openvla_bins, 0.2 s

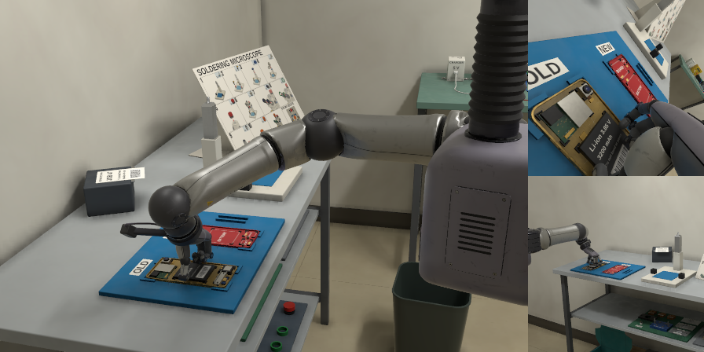R -134 181 1103, 3 94 35, 28 -34 90, 33, tips 13 8 93, 13 70 92, 5 36 62, -9 34 56. Camera 586, -4 -93 -37

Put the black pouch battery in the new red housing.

128 129 128 128 128 128 98 127 126 131 128 129 129 128 128 128 128 128 127
